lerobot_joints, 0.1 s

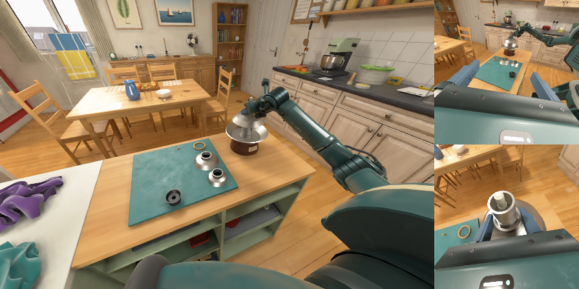R joints 46 51 -26 92 -142 65 25, 642 -406 217, 81 -10 -58, -11 -99 3, 56. L joints 2 56 43 107 -49 88 -53, 362 362 357, 39 -90 -17, -91 -37 -17, 110. Torso joints 372. Base. Head -22 38. Camera 110 -32 513, 73 -29 -62, -37 -93 0
{"right_j1.pos": 45.6, "right_j2.pos": 50.7, "right_j3.pos": -26.1, "right_j4.pos": 92.5, "right_j5.pos": -142.3, "right_j6.pos": 65.5, "right_j7.pos": 25.2, "right_grip.pos": 51, "left_j1.pos": 2.0, "left_j2.pos": 55.7, "left_j3.pos": 42.5, "left_j4.pos": 106.6, "left_j5.pos": -48.5, "left_j6.pos": 88.3, "left_j7.pos": -52.6, "left_grip.pos": 100, "t1.pos": 372.1, "forward.pos": 0.0, "left.pos": 0.0, "turn_left.pos": 0.0, "pan.pos": -21.6, "tilt.pos": 38.1}

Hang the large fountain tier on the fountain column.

{"right_j1.pos": 45.1, "right_j2.pos": 50.7, "right_j3.pos": -26.1, "right_j4.pos": 92.5, "right_j5.pos": -142.5, "right_j6.pos": 64.9, "right_j7.pos": 25.4, "right_grip.pos": 42, "left_j1.pos": 2.0, "left_j2.pos": 55.6, "left_j3.pos": 42.5, "left_j4.pos": 106.6, "left_j5.pos": -48.5, "left_j6.pos": 88.3, "left_j7.pos": -52.6, "left_grip.pos": 100, "t1.pos": 372.1, "forward.pos": -0.1, "left.pos": 0.0, "turn_left.pos": 0.0, "pan.pos": -21.5, "tilt.pos": 38.0}
